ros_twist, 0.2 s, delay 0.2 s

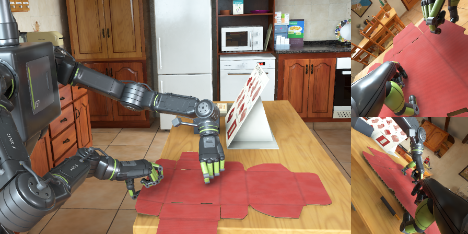R 396 -31 9, 40 21 -89, 81 38 45, 29, tips 17 16 107, 16 77 108, 6 43 74, -10 40 66, -22 39 60. L 560 49 -1, 2 0 -100, -2 100 0, 28, tips 17 -17 107, 16 -77 107, 6 -44 75, -10 -40 66, -21 -39 60. Base. Camera 545 -1081 518, -6 96 -27, 100 5 -4

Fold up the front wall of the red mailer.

right_twist: {linear: {x: 0.079, y: -0.021, z: 0.075}, angular: {x: -0.12, y: 0.27, z: -0.34}}
right_gripper: {position: 0.028}
right_thumb: {thumb_x: 0.000, thumb_y: 0.000, thumb_z: 0.000}
right_index: {index_x: 0.000, index_y: 0.000, index_z: 0.000}
right_middle: {middle_x: 0.000, middle_y: 0.000, middle_z: 0.000}
right_ring: {ring_x: 0.000, ring_y: 0.000, ring_z: 0.000}
right_little: {little_x: 0.000, little_y: 0.000, little_z: 0.000}
left_twist: {linear: {x: 0.000, y: -0.002, z: 0.000}, angular: {x: 0.00, y: 0.00, z: 0.00}}
left_gripper: {position: 0.031}
left_thumb: {thumb_x: 0.000, thumb_y: 0.000, thumb_z: 0.000}
left_index: {index_x: 0.000, index_y: 0.000, index_z: 0.000}
left_middle: {middle_x: 0.000, middle_y: 0.000, middle_z: 0.000}
left_ring: {ring_x: 0.000, ring_y: 0.000, ring_z: 0.000}
left_little: {little_x: 0.000, little_y: 0.000, little_z: 0.000}
cmd_vel: {linear: {x: 0.000, y: 0.000}, angular: {z: 0.00}}
